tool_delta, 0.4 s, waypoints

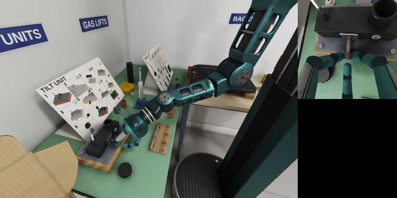R -115 457 357, -58 81 -2, 55 41 73, 18, tips 0 -18 152, 16 9 152, -14 8 152. Base. Camera 529, -1 57 82, 100 1 0

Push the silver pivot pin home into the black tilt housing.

R517491507500500500486t500501499i499500500m503498500 B500500500
